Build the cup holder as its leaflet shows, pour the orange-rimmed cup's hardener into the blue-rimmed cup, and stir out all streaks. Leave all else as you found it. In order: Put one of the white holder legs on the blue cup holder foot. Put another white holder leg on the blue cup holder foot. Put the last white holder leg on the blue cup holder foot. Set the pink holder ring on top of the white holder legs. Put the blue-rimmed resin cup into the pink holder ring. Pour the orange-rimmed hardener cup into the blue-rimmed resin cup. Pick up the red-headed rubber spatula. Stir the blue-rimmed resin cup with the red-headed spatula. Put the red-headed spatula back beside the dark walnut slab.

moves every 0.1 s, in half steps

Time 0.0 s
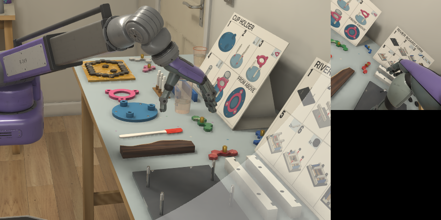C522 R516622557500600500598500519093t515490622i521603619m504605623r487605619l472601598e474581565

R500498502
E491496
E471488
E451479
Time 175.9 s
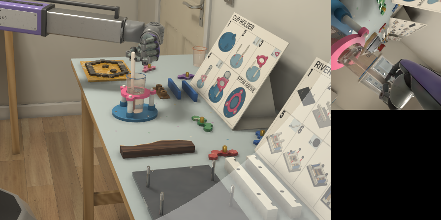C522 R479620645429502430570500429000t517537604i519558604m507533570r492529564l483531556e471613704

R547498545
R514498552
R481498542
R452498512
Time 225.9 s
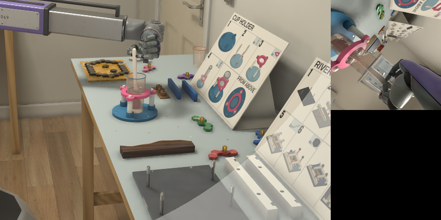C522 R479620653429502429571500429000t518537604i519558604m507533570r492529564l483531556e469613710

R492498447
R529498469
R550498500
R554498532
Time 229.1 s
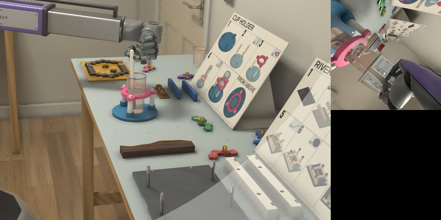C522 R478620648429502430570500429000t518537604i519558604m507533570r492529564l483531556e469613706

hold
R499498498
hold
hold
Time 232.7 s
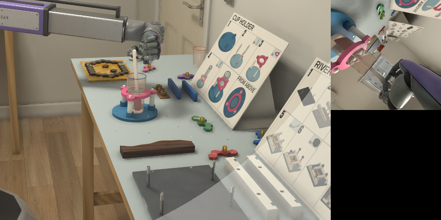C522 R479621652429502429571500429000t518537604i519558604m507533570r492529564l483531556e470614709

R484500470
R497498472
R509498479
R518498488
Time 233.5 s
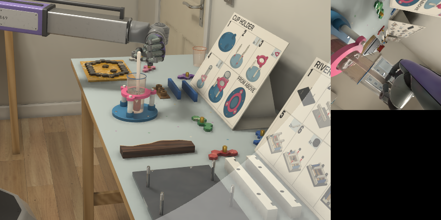C522 R484621648429502430570500429000t517537604i519558604m507533570r492529564l483531556e475614706

R510498527
R500498525
R487498518
R478498510
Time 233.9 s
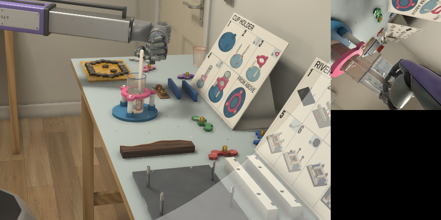C522 R485621653429502430570500429000t518537604i519558604m507533570r492529564l483531556e475614711

R470498498
R467500488
R470500478
R476500472
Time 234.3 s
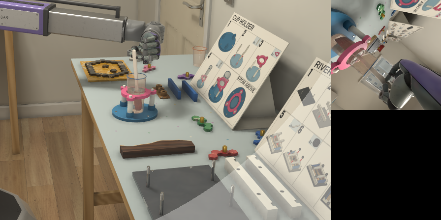C522 R479621652429502429571500429000t518537604i519558604m507533570r492529564l483531556e470614709

R487498471
R497498474
R507498480
R517498489
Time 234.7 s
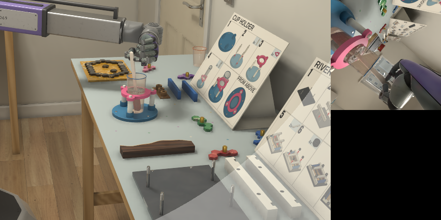C522 R478621647429502430570500429000t518537604i519558604m507533570r492529564l483531556e469614705

R525498500
R529498512
R527498520
R520498525
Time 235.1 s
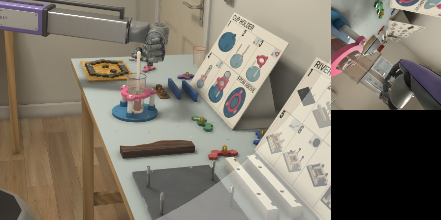C522 R484621648429502430570500429000t517537604i519558604m507533570r492529564l483531556e475614706

R511498528
R501498527
R487498518
R477498508
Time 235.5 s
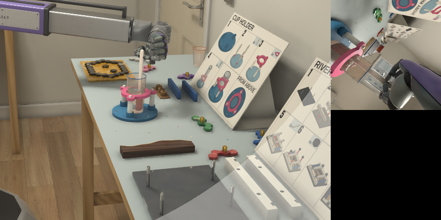C522 R485621653429502430570500429000t518537604i519558604m507533570r492529564l483531556e475614711

R470500498
R468500487
R470500478
R476500472
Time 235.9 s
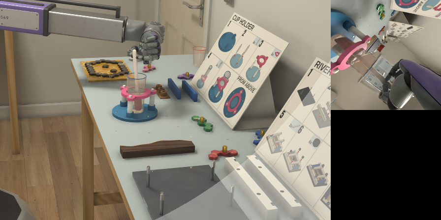C522 R479621652429502429571500429000t518537604i519558604m507533570r492529564l483531556e470614709

R488498473
R499498478
R504498486
hold
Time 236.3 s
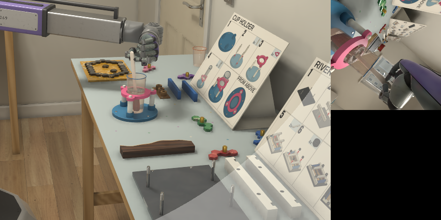C522 R478621647429502430570500429000t518537604i519558604m507533570r492529564l483531556e469614706

hold
hold
hold
hold
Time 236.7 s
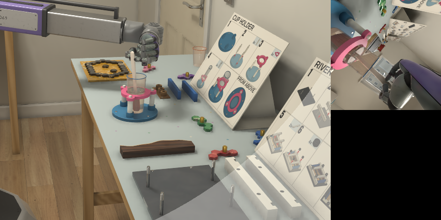C522 R478621647429502430570500429000t518537604i519558604m507533570r492529564l483531556e469614706

hold
hold
hold
hold
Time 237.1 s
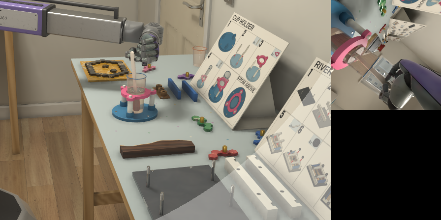C522 R478621647429502430570500429000t518537604i519558604m507533570r492529564l483531556e469614706

hold
R513496491
R530492488
R544492510
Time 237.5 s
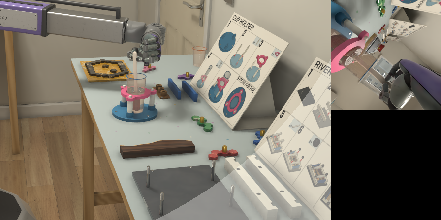C522 R481620646429502430570500429000t517537604i519558604m507533570r492529564l483531556e472614705

R541496539
R515498553
R482498543
R451496510
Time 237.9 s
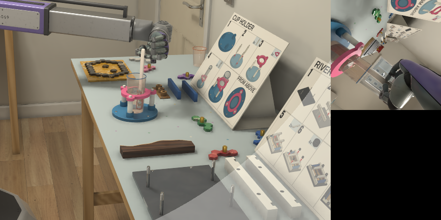C522 R485620654429502430570500429000t518537604i519558604m507533570r492529564l483531556e475614712

R439496478
R452498453
R477500444
R517500459
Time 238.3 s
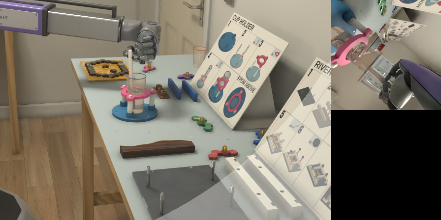C522 R476620647429502430570500429000t518537604i519558604m507533570r492529564l483531556e467613706

R544498485
R554498521
R547498545
R517498552
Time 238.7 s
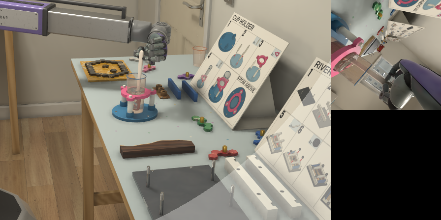C522 R485620648429502430570500429000t517537604i519558604m507533570r492529564l483531556e476614707

R481496542
R449496511
R439498480
R452500453
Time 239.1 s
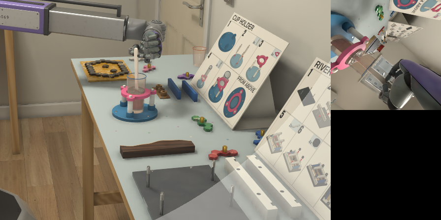C522 R481620654429502429571500429000t518537604i519558604m507533570r492529564l483531556e470613710

R479500443
R515498460
R544498485
R554498521
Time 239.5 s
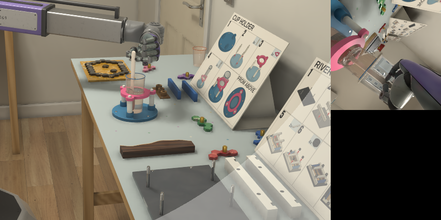C522 R479620645429502430570500429000t517537604i519558604m507533570r492529564l483531556e472613704

R547498545
R515498553
R481498542
R451498510
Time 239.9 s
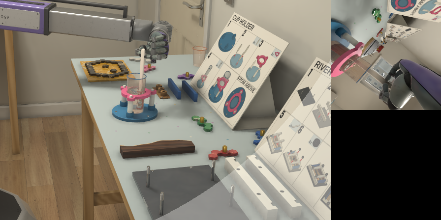C522 R485620654429502430570500429000t518537604i519558604m507533570r492529564l483531556e475614711

R439498480
R452498453
R477498444
R514498458
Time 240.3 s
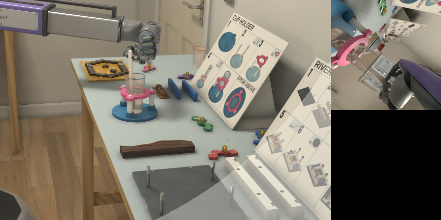C522 R476620648429502430570500429000t518537604i519558604m507533570r492529564l483531556e467613706

R544498485
R556498520
R547498545
R517498552
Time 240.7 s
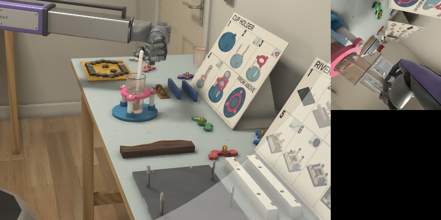C522 R486620650429502430570500429000t517537604i519558604m507533570r492529564l483531556e476613707

R482498543
R451498510
R439498478
R452498453
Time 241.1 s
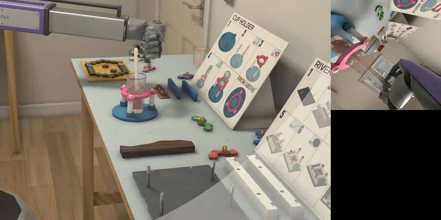C522 R479620653429502429571500429000t518537604i519558604m507533570r492529564l483531556e470613710

R477498444t498502497i501494496
R515498460
R544498485
R556498520
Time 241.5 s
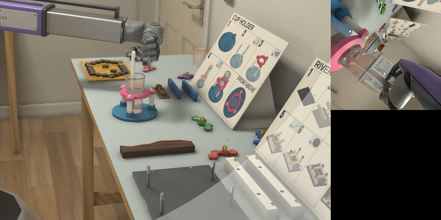C522 R481620645429502430570500429000t516536604i519558604m507533570r492529564l483531556e471613704

R547498545
R515498553
R482498543
R451498510
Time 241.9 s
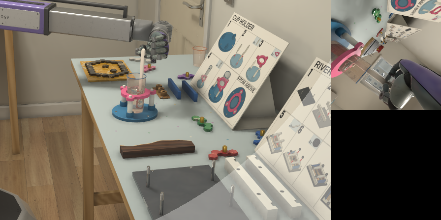C522 R485620654429502430570500429000t517536604i519558603m507533570r492529564l483531556e475614711

R439498480
R452498453
R477498444
R515498460
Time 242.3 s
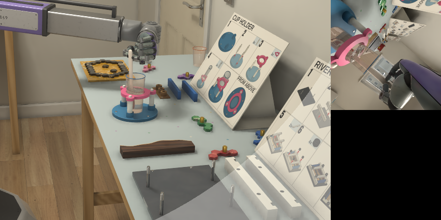C522 R476620647429502430570500429000t517536603i519558603m507533570r492529564l483531556e467613706

R544498485
R556498520
R547498545
R515498553
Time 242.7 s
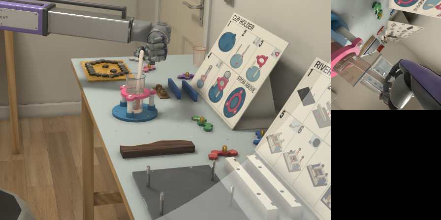C522 R486620650429502430570500429000t516536604i519558603m507533570r492529564l483531556e477614707

R481498542
R451498510
R439498480
R452498453
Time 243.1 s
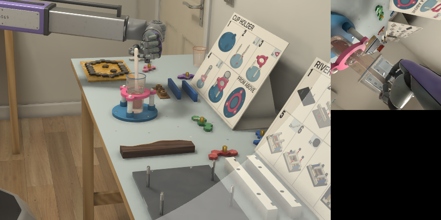C522 R479620653429502429571500429000t517536603i519558603m507533570r492529564l483531556e470613710

R477498444
R515498460
R544498485
R556498520t500502499
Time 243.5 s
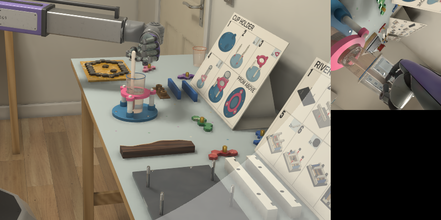C522 R481620646429502430570500429000t516536603i519558603m507533570r492529564l483531556e471613704

R547498545
R515498553
R482498543
R451498510
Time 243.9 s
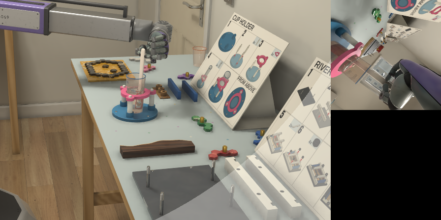C522 R485620654429502430570500429000t517536604i519558603m507533570r492529564l483531556e475614711

R439498478
R452498453
R477498444
R515498460
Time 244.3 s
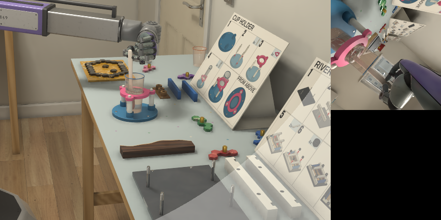C522 R477620647429502430570500429000t517536604i519557603m507533570r492529564l483531556e467613706

R544498485t500503497i501495497
R556498520
R547498545
R514498552
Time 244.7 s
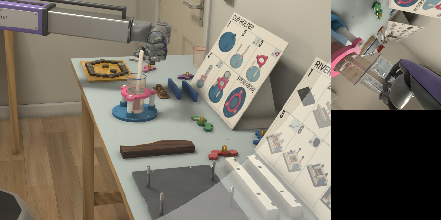C522 R486620650429502430570500429000t517536604i519558603m507533570r492529564l483531556e477613707

R481498542
R451498510
R440498482
R460498460
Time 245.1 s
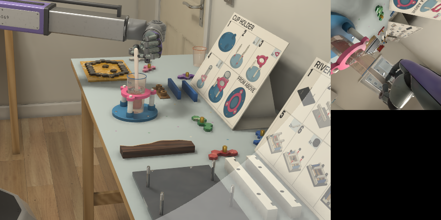C522 R481620654429502429571500429000t518536604i519558603m507533570r492529564l483531556e470613711

R489498458
R505498470
hold
hold
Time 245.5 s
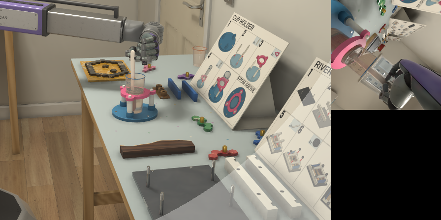C522 R478620647429502430570500429000t517536604i519558603m507533570r492529564l483531556e469613706

hold
hold
hold
hold
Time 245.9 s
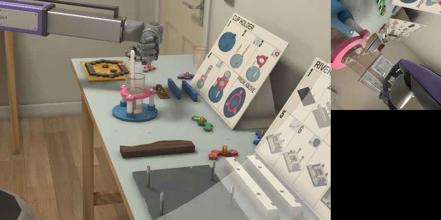C522 R478620647429502430570500429000t517536604i519558603m507533570r492529564l483531556e469613706

hold
hold
R502500490
R508504485
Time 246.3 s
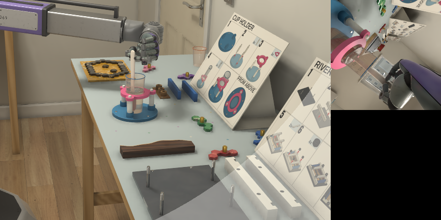C522 R479620647429502430570500429000t517536604i519558603m507533570r492529564l483531556e469613705

R521504493
R531500511
R535498527
R530498534
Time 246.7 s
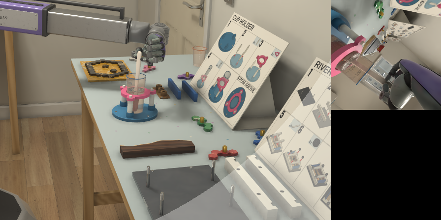C522 R483621647429502430570500429000t517536604i519558603m507533570r492529564l483531556e475614706

R516498534
R501498531
R485498522
R473498510
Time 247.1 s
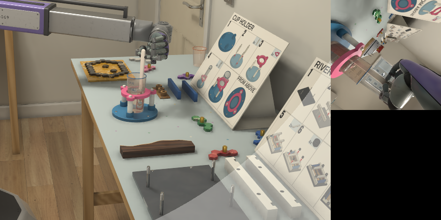C522 R485621654429502430570500429000t517537604i519558603m507533570r492529564l483531556e476614711

R464498497
R459498483
R462498471
R468498465
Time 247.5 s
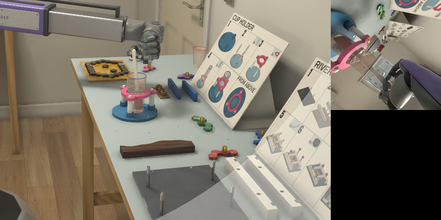C522 R479621652429502429571500429000t518537604i519558603m507533570r492529564l483531556e469614710

R480498463i501495498
R494498467
R510498476
R521498489
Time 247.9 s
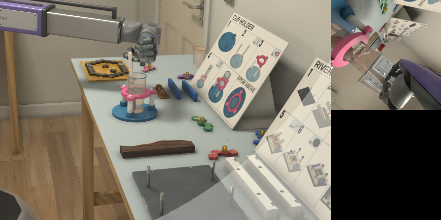C522 R477621646429502430570500429000t517537604i519558603m507533570r492529564l483531556e468614704

R531498504
R536498517
R535498527
R529498532
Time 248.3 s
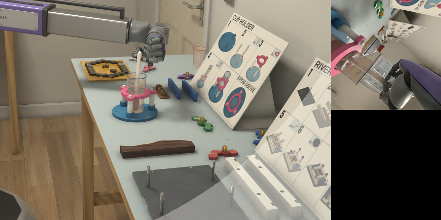C522 R484621648429502430570500429000t517537604i519558604m507533570r492529564l483531556e475614706

R516498534
R502498533
R485498522
R473498510
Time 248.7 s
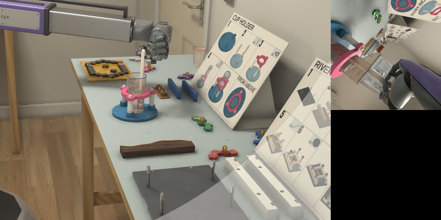C522 R486621654429502430570500429000t517537604i519558604m507533570r492529564l483531556e476614712

R463498495
R459498483
R462498471
R468498465
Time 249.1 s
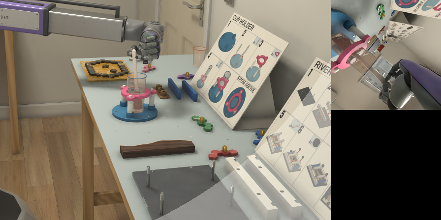C522 R479621652429502429571500429000t518537604i519558604m507533570r492529564l483531556e469614710

R480498463
R494498467
R510498476
R521498489
